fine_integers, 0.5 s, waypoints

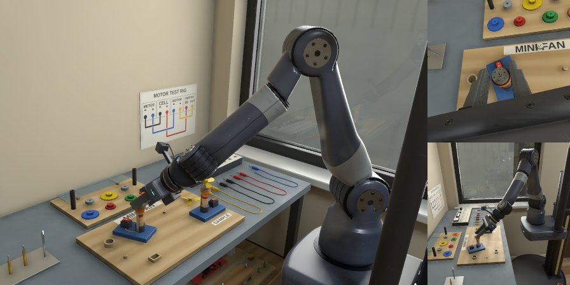R 508 302 117, 73 15 -66, 20 -98 0, 32. Base. Camera -148 860 586, 57 -75 -33, -78 -62 6
50794,30162,11694,-27800,-2773,-12474,3150,0,0,0

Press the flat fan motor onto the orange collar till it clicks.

50765,30112,12091,-27867,-2667,-12454,3175,-2,18,1
